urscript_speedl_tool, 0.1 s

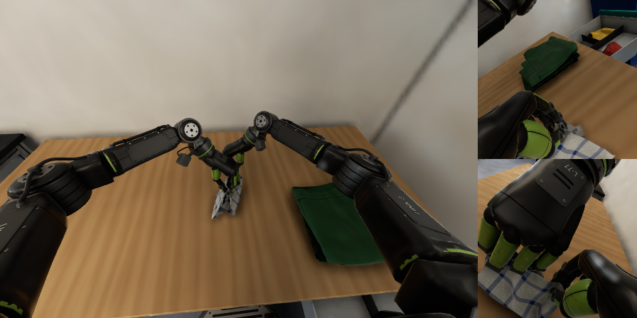R -22 522 439, -2 98 -19, -100 -1 9, 0, tips 16 47 121, 21 59 126, 5 56 125, -12 52 122, -28 53 109. L -44 494 337, -3 98 -21, -100 -1 8, 0, tips 16 -47 121, 23 -59 125, 4 -56 124, -13 -53 122, -28 -55 109. Base. Head -6 46. Camera 1418, 0 72 69, 100 0 0

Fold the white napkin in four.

speedl(in_tool([0.002, -0.035, 0.019, 0.04, -0.07, -0.04]), a=5) # right
rq_move(255) # right
set_thumb([0.000, 0.000, 0.000]) # right
set_index([0.000, 0.000, 0.000]) # right
set_middle([0.000, 0.000, 0.000]) # right
set_ring([0.000, 0.000, 0.000]) # right
set_little([0.000, 0.000, 0.000]) # right
speedl(in_tool([0.004, -0.044, 0.037, 0.04, -0.06, -0.04]), a=5) # left
rq_move(254) # left
set_thumb([0.000, 0.000, 0.000]) # left
set_index([0.000, 0.000, 0.000]) # left
set_middle([0.000, 0.000, 0.000]) # left
set_ring([0.000, 0.000, 0.000]) # left
set_little([0.000, 0.000, 0.000]) # left
set_base([0.000, 0.000, 0.00])
set_head([0.00, 0.00])
